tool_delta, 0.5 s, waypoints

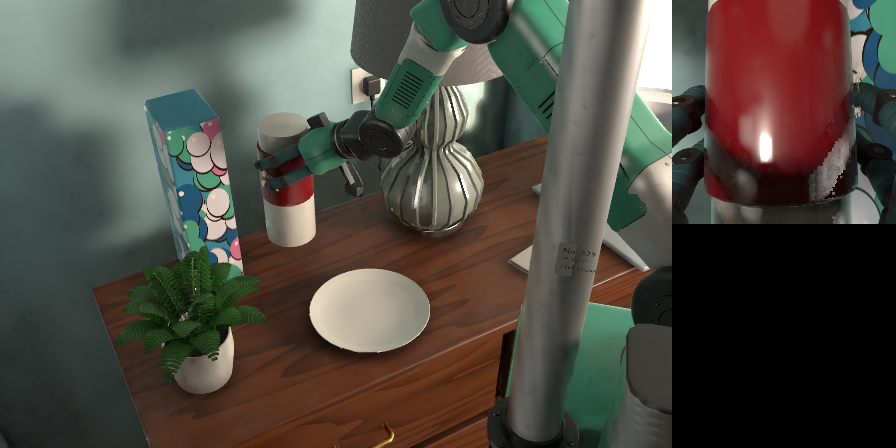R -114 650 1053, -67 53 51, -61 0 -80, 84, tips 19 -52 148, 18 48 147, -18 47 148, -18 -51 147. Camera 854, -3 60 80, 100 4 0

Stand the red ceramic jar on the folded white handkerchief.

R587451363554500534485t500524499i500461493m500462493r500543493
